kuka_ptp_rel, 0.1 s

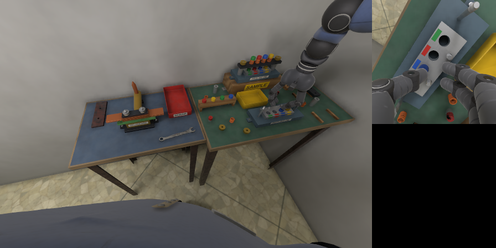R joints 122 43 -126 113 -71 16 95, 706 -290 73, -1 -2 -100, 50 86 -2, 22, tips 0 -22 176, 15 23 178, -15 23 178. Torso joints 548. Base. Camera 126 14 555, 58 16 -80, 27 -96 0

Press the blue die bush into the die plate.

PTP_REL {A1 0.63, A2 -0.05, A3 0.35, A4 -0.02, A5 -0.57, A6 0.68, A7 -0.01}
GRIP(26.6)
